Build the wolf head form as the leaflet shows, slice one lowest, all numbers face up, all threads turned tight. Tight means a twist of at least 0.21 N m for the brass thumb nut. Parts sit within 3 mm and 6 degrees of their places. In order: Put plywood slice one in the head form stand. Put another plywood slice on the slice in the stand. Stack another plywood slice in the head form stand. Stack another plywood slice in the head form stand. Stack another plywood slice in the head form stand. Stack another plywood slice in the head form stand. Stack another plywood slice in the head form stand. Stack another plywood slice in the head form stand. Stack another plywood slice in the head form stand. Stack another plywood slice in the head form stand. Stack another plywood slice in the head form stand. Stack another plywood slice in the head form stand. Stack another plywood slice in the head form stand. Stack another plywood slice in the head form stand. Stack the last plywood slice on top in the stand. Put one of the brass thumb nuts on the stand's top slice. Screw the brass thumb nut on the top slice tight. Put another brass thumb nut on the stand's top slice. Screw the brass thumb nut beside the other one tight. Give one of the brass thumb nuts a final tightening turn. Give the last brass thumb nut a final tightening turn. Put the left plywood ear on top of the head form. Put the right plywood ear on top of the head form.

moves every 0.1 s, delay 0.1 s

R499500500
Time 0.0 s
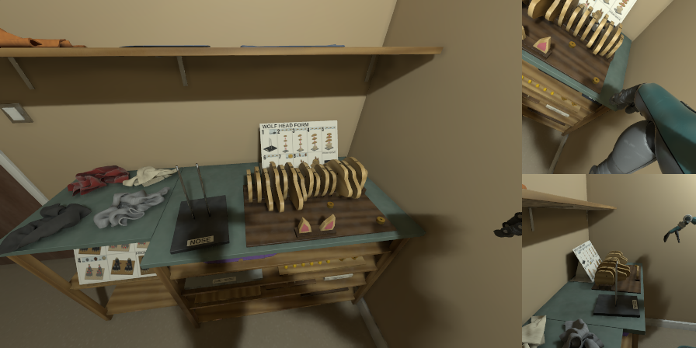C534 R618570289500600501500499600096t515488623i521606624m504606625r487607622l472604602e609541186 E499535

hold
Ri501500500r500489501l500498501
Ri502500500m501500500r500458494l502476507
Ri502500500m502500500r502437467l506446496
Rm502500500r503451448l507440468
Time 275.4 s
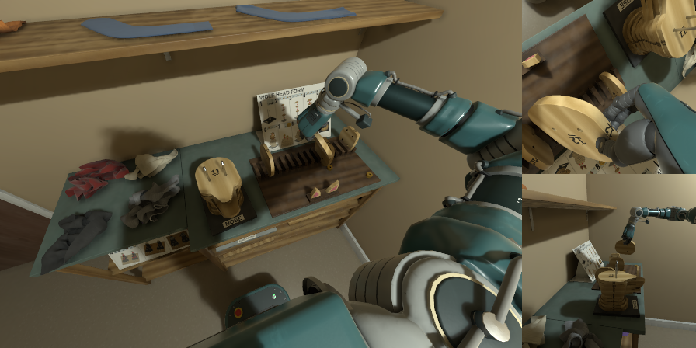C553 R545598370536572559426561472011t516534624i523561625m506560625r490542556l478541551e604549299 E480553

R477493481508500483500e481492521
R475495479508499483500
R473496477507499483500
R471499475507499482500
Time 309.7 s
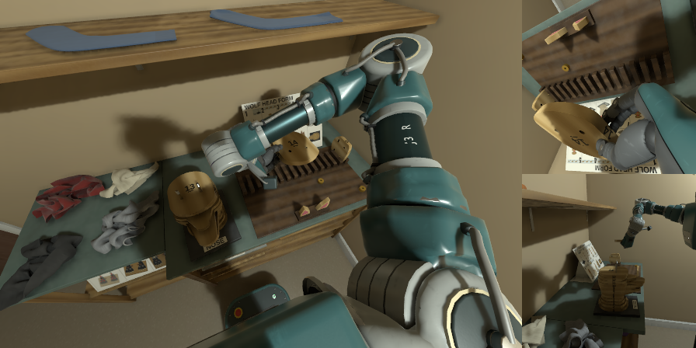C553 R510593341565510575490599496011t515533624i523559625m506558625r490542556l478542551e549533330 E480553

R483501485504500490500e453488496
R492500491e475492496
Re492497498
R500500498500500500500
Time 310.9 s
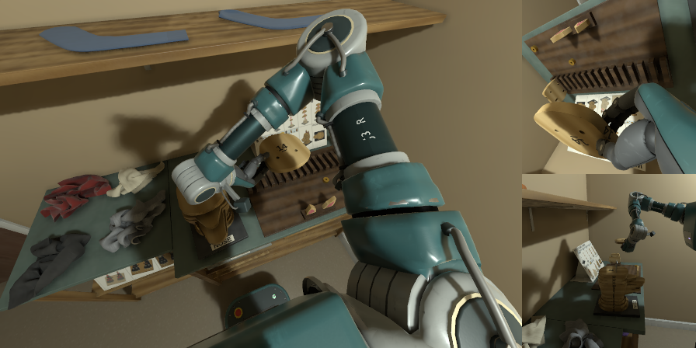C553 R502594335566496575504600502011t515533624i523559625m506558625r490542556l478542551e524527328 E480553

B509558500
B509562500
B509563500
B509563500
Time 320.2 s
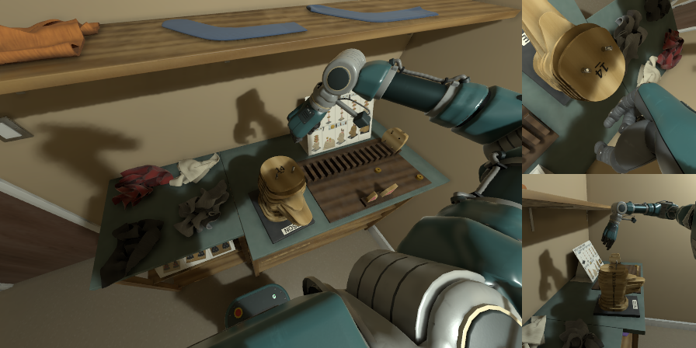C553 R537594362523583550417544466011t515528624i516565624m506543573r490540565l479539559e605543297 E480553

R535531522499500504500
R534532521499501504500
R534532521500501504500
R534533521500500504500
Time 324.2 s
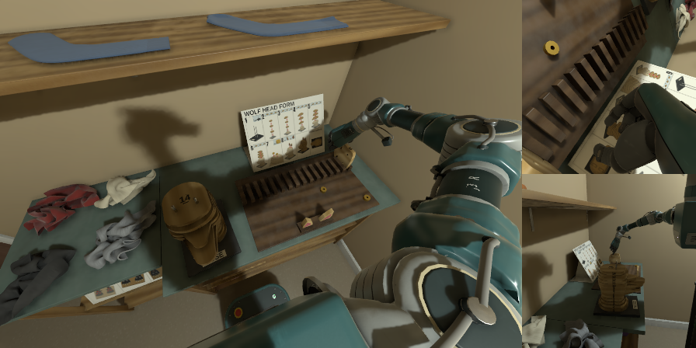C553 R583637392508589546410526466016t515525625i515568625m506543574r490540566l479539560e597555306 E480553

B500472500
B500476500
B500481500
B500485500
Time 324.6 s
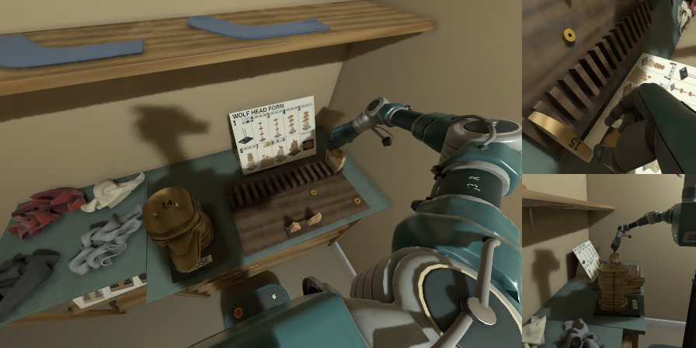C553 R583637392508588546410526466016t515525625i515568625m506543574r490540566l479539560e597555306 E480553

B500490500
B500495500
hold
hold
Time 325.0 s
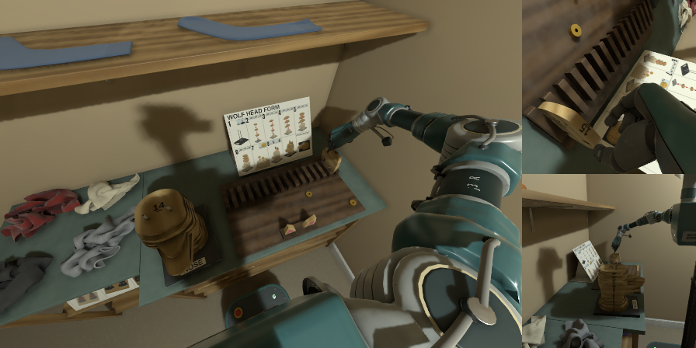C553 R582637392508588546410526466016t515525625i515568625m506543574r490540566l479539560e597555306 E480553

R503505497
R507512497501501500500
R505517497
R501518498t500504500i500497500
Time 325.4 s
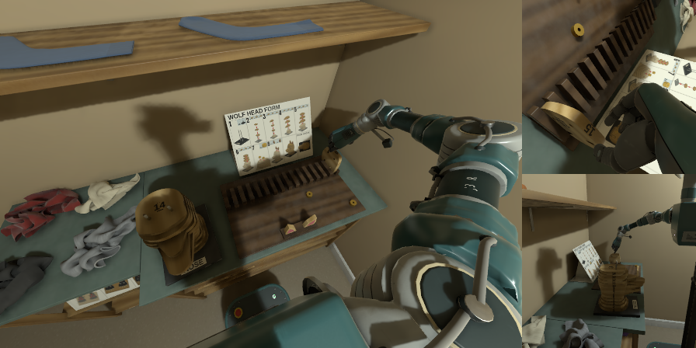C553 R584639392508588546410526466016t515525625i515568625m506543574r490540566l479539560e598557306 E480553

R499512498t500507500i500495500
Ri500495500
R499499498t500505500i500495500
R499500498t500505500i500495500
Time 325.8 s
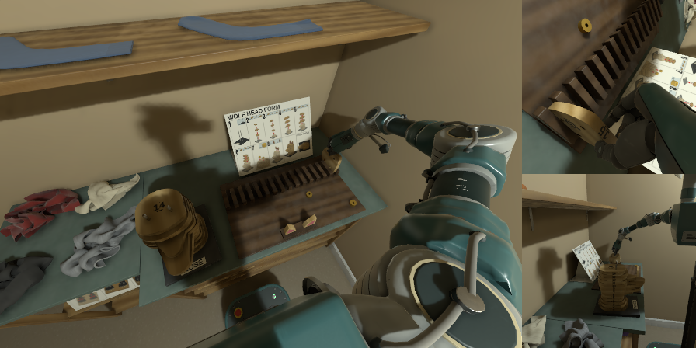C553 R585645391508588546409526467008t515531625i515564625m506543574r490540566l479539560e596559307 E480553

Rt500505500i501495500
Rt501505498i501495498
Rt501512496i502489496m500500498r500500497l500500498
Rt502519493i503482493m500500497
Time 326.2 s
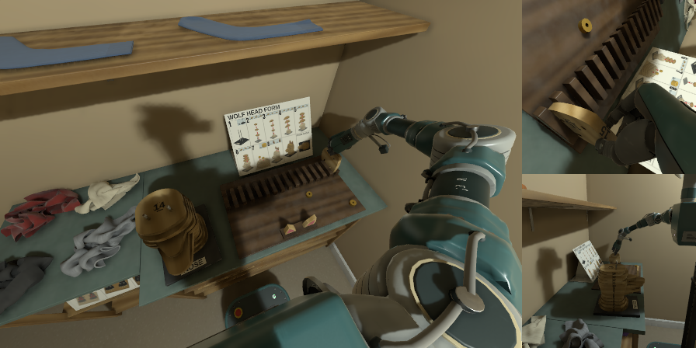C553 R585645392508588547409526467005t515533625i516561626m506543574r490540566l479539560e596559307 E480553

R500497498t502520493i503481493r500500497l501500497
R500489498i503481493m500500497r500500497
R500479498500500501500m500500497r500500497l501501497
R500472498498500505500m500500497r500500497
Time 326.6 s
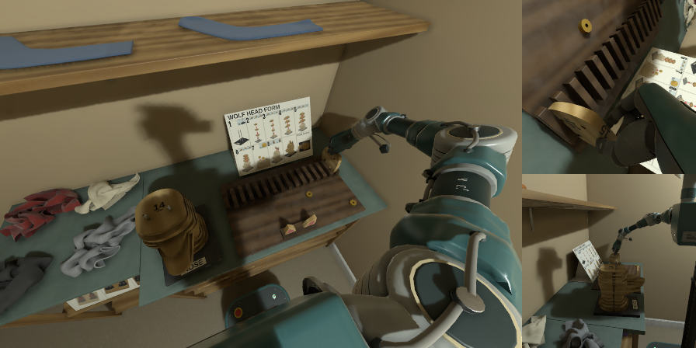C553 R585644391508588546409526467003t516534624i516560625m506544571r490540563l479539557e597559307 E480553

R499471496497500507500m500500497r500500497l500500498
R491469492499499504500m500500497l500500498
R483468486501499498500m500500497r500501497l500500498e516483483
R476469481504499490500
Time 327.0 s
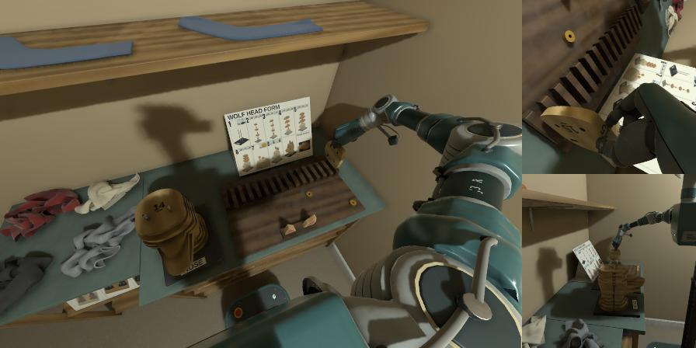C553 R583632390502590544408519466003t515534624i516560625m506544567r490540559l479540554e599555304 E480553

R471472478506499485500m500500497l500501498
R468473477508499484500
R468473478508499483500m500501498r499501499
R469473478507499483500
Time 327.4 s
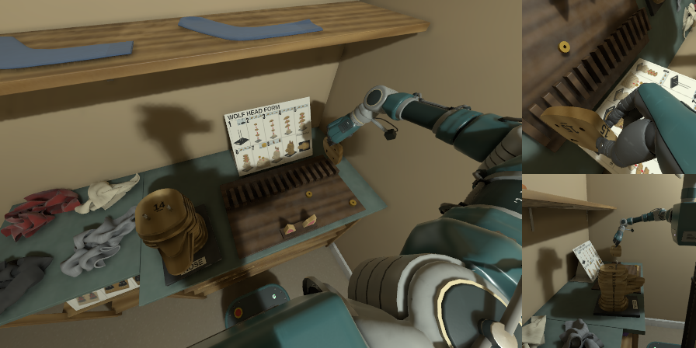C553 R574621384515585550413535466003t515534624i516560625m506544564r490541557l479541552e607550294 E480553

R469474478507499483500
R470474478508499483500
R470474478508499483500
R469474478508499483500
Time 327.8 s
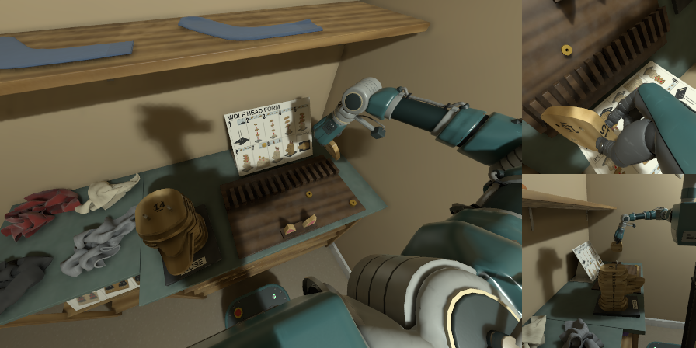C553 R560608374536571561427562471003t516534624i516560625m506545563r490542556l478541551e609548292 E480553

R469475478507499483500e487486518
R468478477507499482500
R466482476508499482500
R463489474507499483500
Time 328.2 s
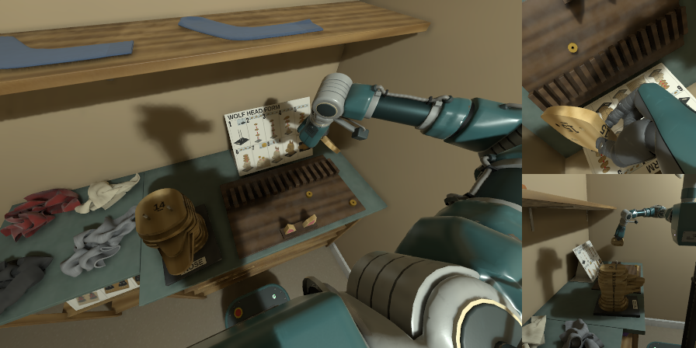C553 R548597365551552569446581478003t516534624i516560625m506545563r490542556l478541551e603543300 E480553

R461493473507499483500
R459497471508499483500
R457500470508499483500e436486541
R456502469507499482500e426487539
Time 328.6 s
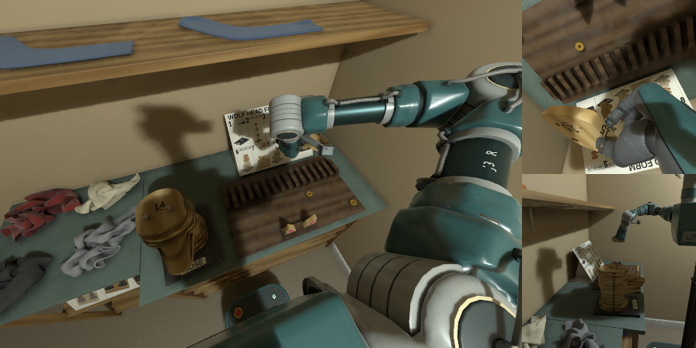C553 R532593355560530574469594487003t516534624i516560625m506545563r490542556l478541551e585537316 E480553

R456502469507499483500e417483531
R458502470507499484500e410477519
R462501473507499485500e409473506
R469501478506499487500e423480498
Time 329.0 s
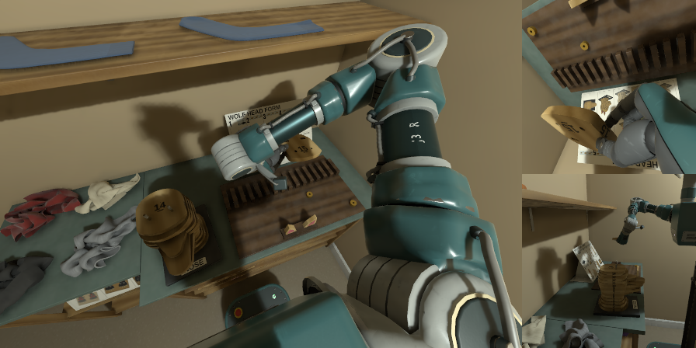C553 R514593342563506577493600497003t516534624i516560625m506545563r490542556l478541551e550529329 E480553

R477501483504500490500e443489494
R488500490502500495500e470495495
hold
hold
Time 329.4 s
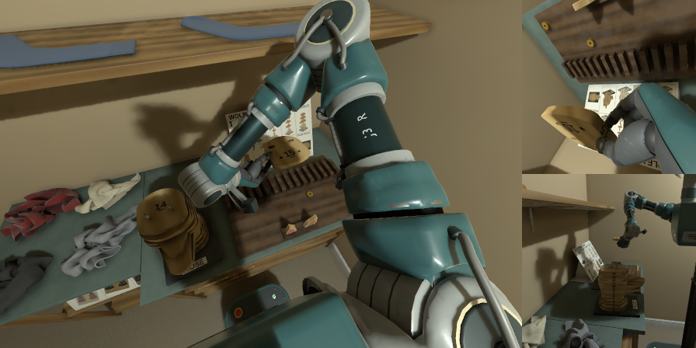C553 R505593336562492578508600504003t516534624i516560625m506545563r490542556l478541551e526523328 E480553

hold
hold
B500504500
B500512500
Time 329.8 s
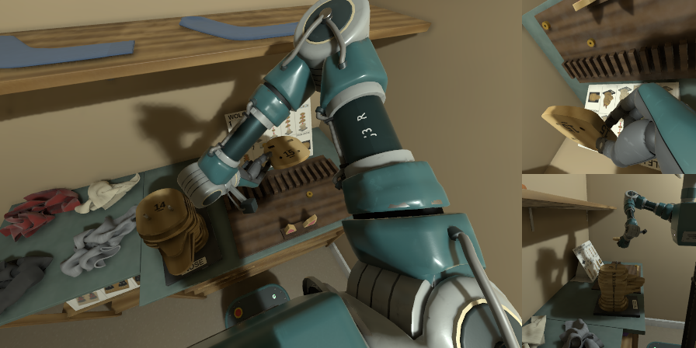C553 R505593335562492578508600504003t516534624i516560625m506545563r490542556l478541551e526523327 E480553

B500523500
R496499497 B500532501
R496499497501500499500 B500540501
B499547500
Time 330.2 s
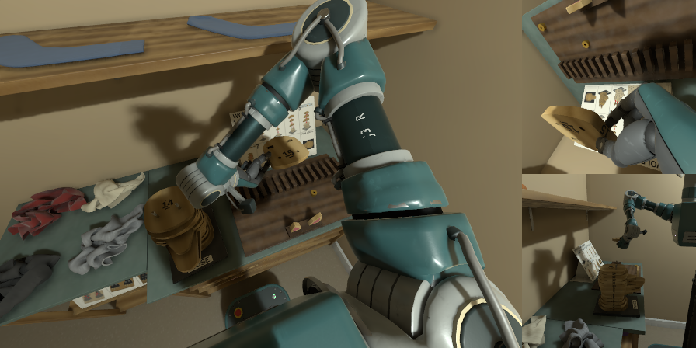C553 R503593335562492578508600504003t516534624i516560625m506545563r490542556l478541551e524523327 E480553

B499553500
B500558500
B500561501
B500564500
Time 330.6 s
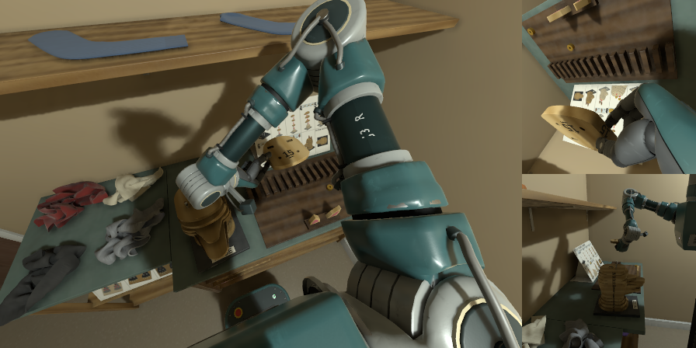C553 R504593335562491578508600504003t516534624i516560625m506545563r490542556l478541551e521523326 E480553

B499565500
B499566500
B499564501
B500561501
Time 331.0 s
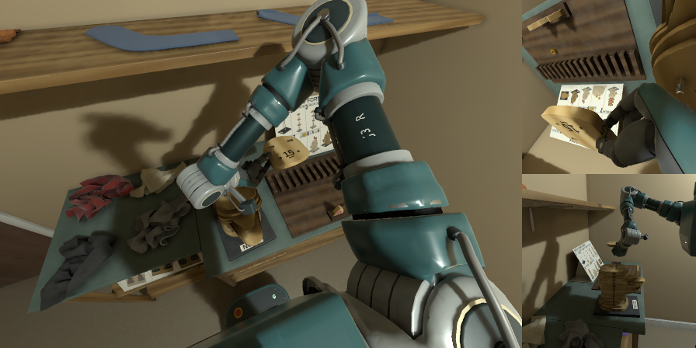C553 R504593335562491578508600504003t516534624i516560625m506545563r490542556l478541551e525523327 E480553

B500557501
B500552500
B500545500
B500538500
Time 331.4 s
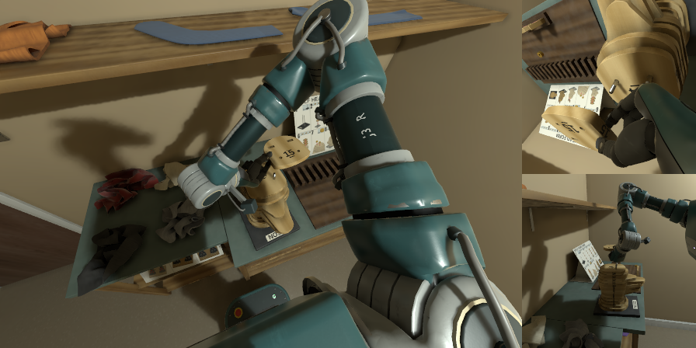C553 R505593336562491578508600504003t516534624i516560625m506545563r490542556l478541551e526523328 E480553

B500530500
B500522500
B500512500
hold
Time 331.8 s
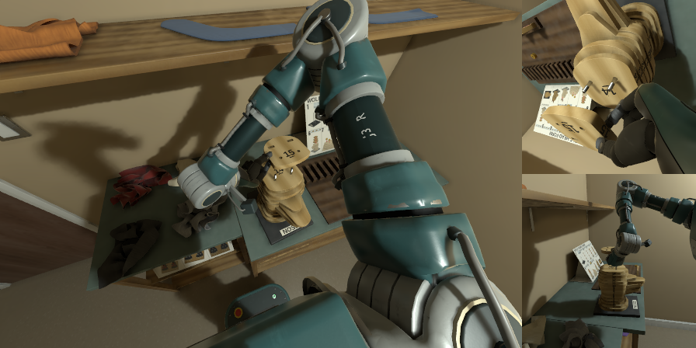C553 R505593336562491578508600504003t516534624i516560625m506545563r490542556l478541551e526523328 E480553

hold
R502507499499501502500e497498499 B500500500
R500513498499502504500e494497498
R497516498499502504500e493501499
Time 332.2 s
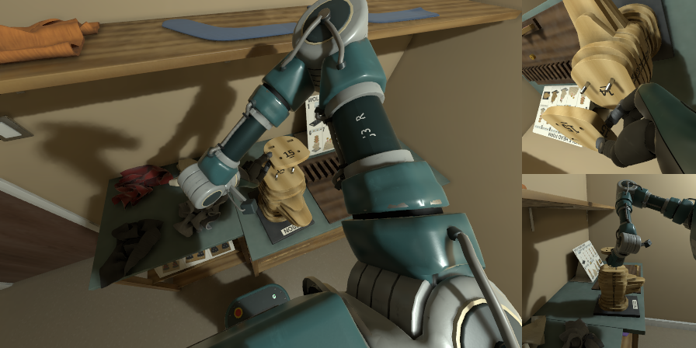C553 R504594335563493578507600503003t516534624i516560625m506545563r490542556l478541551e524522327 E480553

R497515498499502504500
R499513499
R501511499
R500509498500500501500
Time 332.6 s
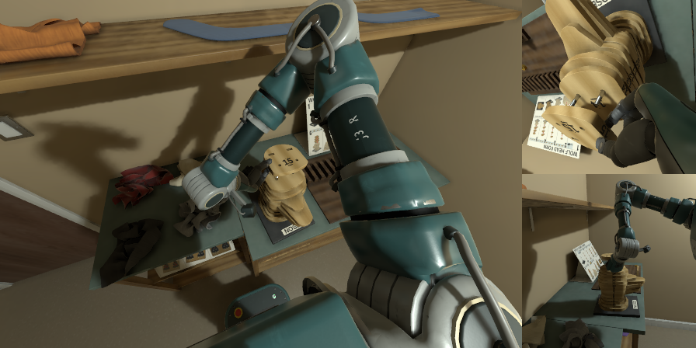C553 R504601335565497576502600502003t516534624i516560625m506545563r490542556l478541551e523524328 E480553

R499507498
R499504498
hold
hold
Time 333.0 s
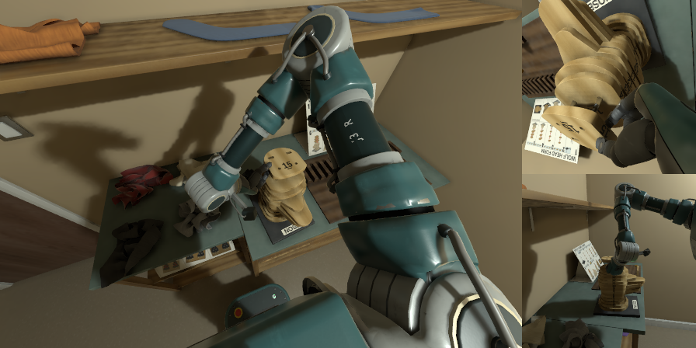C553 R504604335565498576501600502003t516534624i516560625m506545563r490542556l478541551e522527328 E480553

hold
R498501499
R496503498499499499500
R497504498
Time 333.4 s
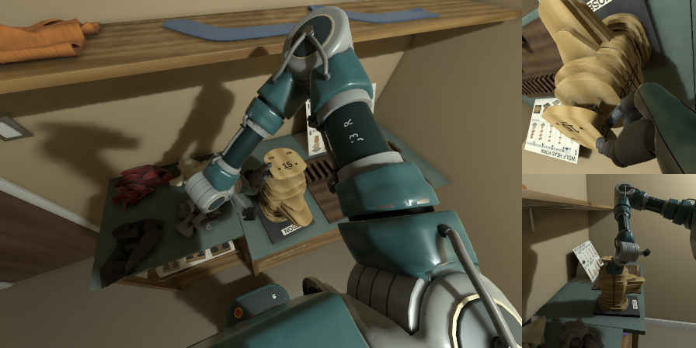C553 R504605335565498576501600502003t516534624i516560625m506545563r490542556l478541551e522527328 E480553

R498504498
R500506499
R500506498
hold
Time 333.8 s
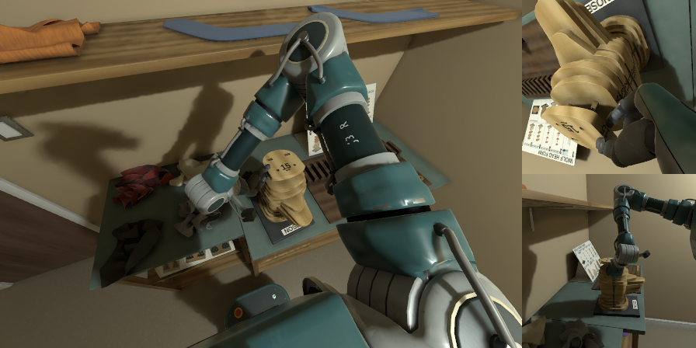C553 R504606335564498577502600501003t516534624i516560625m506545563r490542556l478541551e521529329 E480553

hold
hold
R499500499
hold
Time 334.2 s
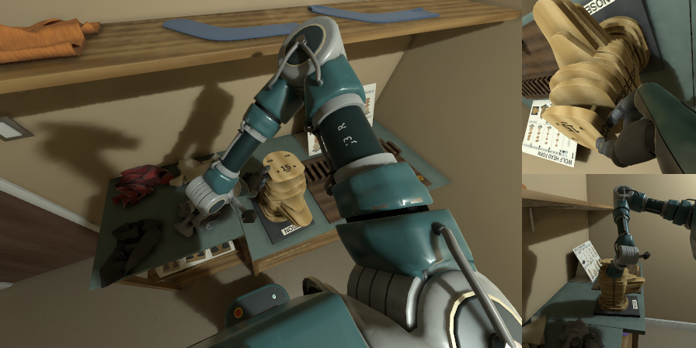C553 R504608335564498577502600501003t516534624i516560625m506545563r490542556l478541551e521529329 E480553

R499500499500500504500
R499500499500500508500
R499500499499500511500
R499500498499500512500
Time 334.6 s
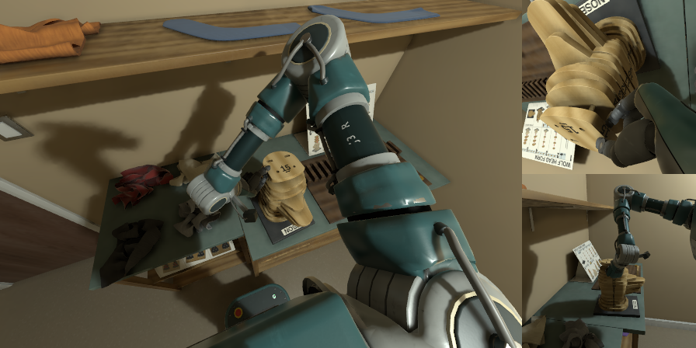C553 R504608335564502576496600501003t515534624i516560625m506545563r490542556l478541551e523529329 E480553

R499500498499500513500
R499501498499500513500t504519493r500501499l500501500
R498500499499500511500
R498500498498500509500t505514495i502486495
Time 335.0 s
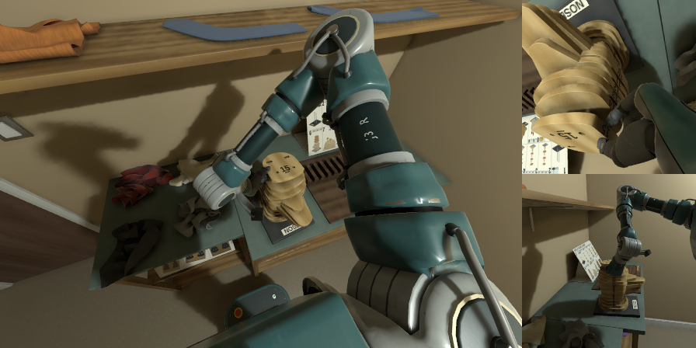C553 R503609335563515576477597499002t513535624i516560625m506545563r490542556l478541551e532527330 E480553

R498500498496500507500t502505499i501495499l500499500
R498500498495500505500t500499500i499500500r500499500
R498500498495500504500t500498500i499501500
R498499499495500504500t500498500i499501499
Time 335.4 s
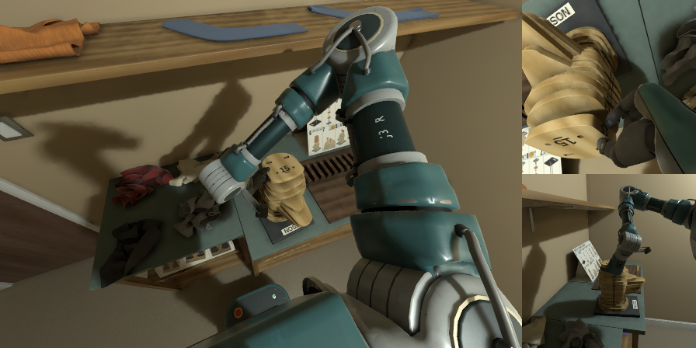C553 R503610335561526575467594494004t514534624i516561626m506545563r490543556l478541551e538527330 E480553

R498499499495500504500t500498500i500502500
R499500499495500504500i500502500
R499500498495500504500
R498500498495500504500
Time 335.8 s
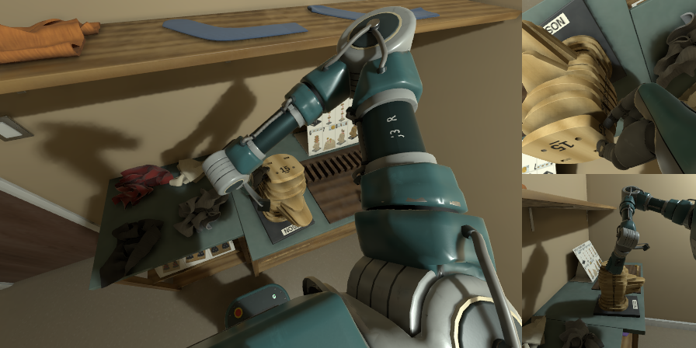C553 R502610335559535573462591487008t513531624i516564626m506545563r490542556l478541551e544527329 E480553

R498499499496500504500
R498499499496500504500e512499498
R499499498495500504500
R498500498495500504500t501499500i500499500m500500502r500500503l501499502
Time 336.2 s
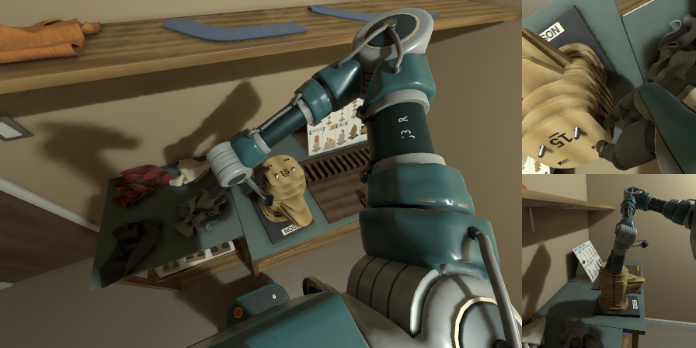C553 R501610335556543570456588481009t513531624i516565626m506545563r490542556l478541551e549527329 E480553

R498499499495500504500m500499507r500499503l501499505
R498499499495500504500t502501500i500498499m500499511r500499509l501499508
R499498499495500504500t501500500m500499506r500499505l500499504
R500498499495500503500i500499500m500500502l500500502
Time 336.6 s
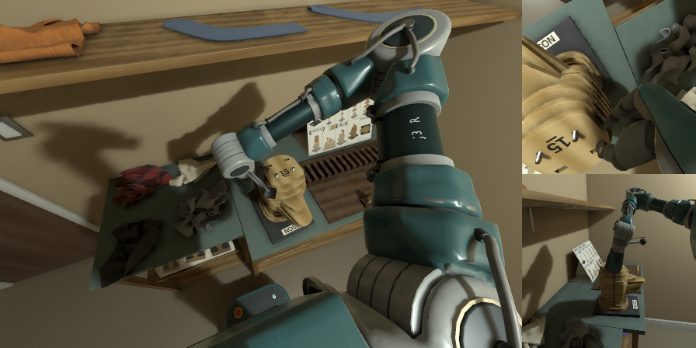C553 R501610334554551567452584475009t514530624i516564626m506544567r490541559l478540555e554527328 E480553

R500498499497500502500m500500502r500500502l500500501
Ri499500500
Rr500500502l501500501
hold
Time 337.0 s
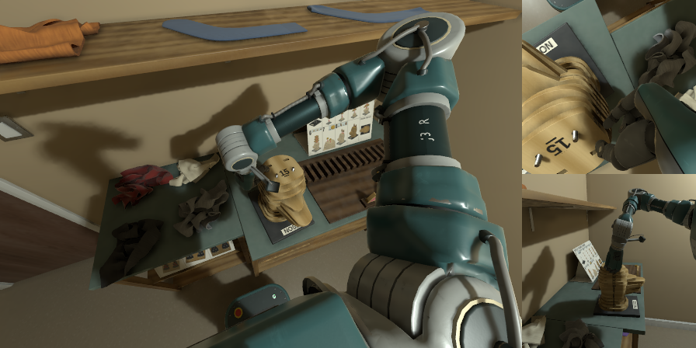C553 R501610335551557564448580471008t515531624i515563625m506543574r490540565l478539559e557527327 E480553

hold
Rt500496501i500506502m500500504
Rt500483503i501518503m499504521
Rt500471501i504530501m498525542
Rt501467499i507533498m497554544
